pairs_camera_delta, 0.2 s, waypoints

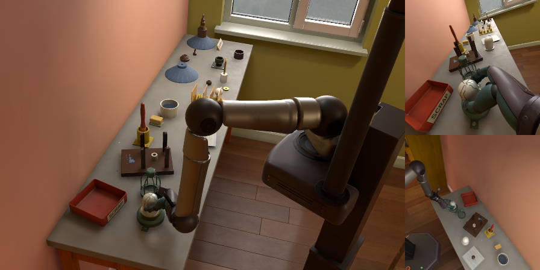R -176 234 1414, -78 25 58, 38 -54 75, 50, tips 15 13 124, 24 78 125, 6 78 126, -10 40 65, -21 39 58. Base. Camera 1134, 7 -79 -61

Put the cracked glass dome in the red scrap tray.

position x=+0 y=-6 z=-4 grip=-16 thumb thumb_x=+2 thumb_y=+22 thumb_z=-4 index index_x=-1 index_y=-11 index_z=-2 middle middle_x=+0 middle_y=-12 middle_z=-3 ring ring_x=+0 ring_y=+0 ring_z=-3 little little_x=+1 little_y=+0 little_z=-2 | base forward=+0 left=+0 turn_left=+0.0
